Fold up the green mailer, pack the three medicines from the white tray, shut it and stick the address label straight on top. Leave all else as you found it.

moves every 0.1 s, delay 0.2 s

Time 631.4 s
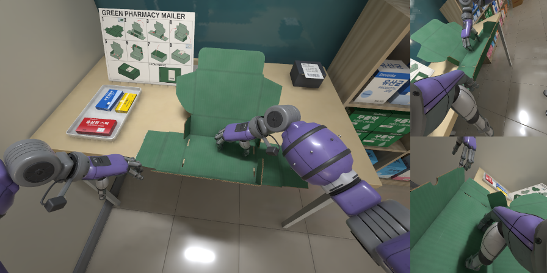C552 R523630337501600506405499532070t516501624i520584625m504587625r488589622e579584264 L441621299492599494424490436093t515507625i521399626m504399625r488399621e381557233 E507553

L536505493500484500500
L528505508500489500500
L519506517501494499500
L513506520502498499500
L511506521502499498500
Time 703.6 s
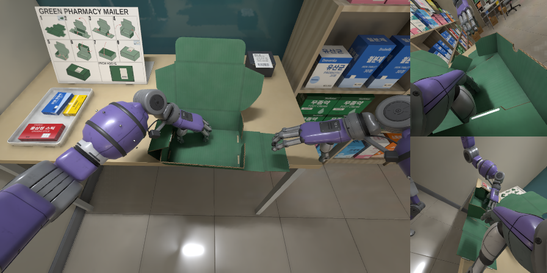C554 R567610318488599503403488523096t515478617i521615619m504617619r488617616e613568244 L490629344500600508401501485067t515495624i521414625m504412625r487411622e427579278 E500554

R498500504498504502500 Li499493500
R489498510493514507500
R480496516489524511500
R475494519487529513500
R475494518487528513500 Li499493500
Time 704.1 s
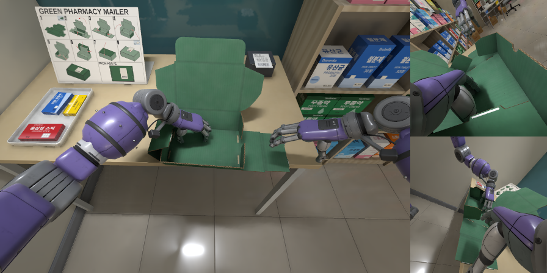C554 R566610319485599500406485531096t515478617i521615619m504617619r488617616e612569244 L490629344500600508401501485067t515495624i521413625m504412625r487411622e427579278 E500554

R475495517487529514500
R476496517487529514500 Li499492500
R476495517487529513500
R476495517487529513500
R476496517487529514500 Li499492499
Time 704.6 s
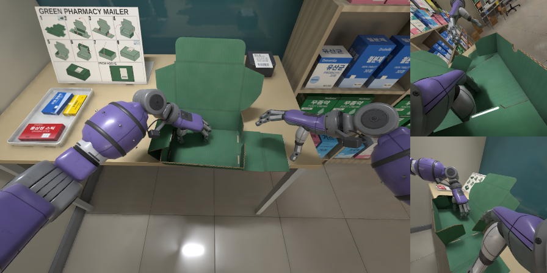C554 R550606328457590492444480580096t515478617i521615619m504617619r488617616e608575244 L490629344500600508401501485067t515494625i521413626m504412625r487411622e426579278 E500554

R475496516487529514500
R474496516487530514500 Lt500497500i500495499
R474496516487530514500e469527501 Lt500493500i500501500m500502500
R475496516486529514500e461530503 Lt500491500i500503500
R478496514488526512500 Lt500493500
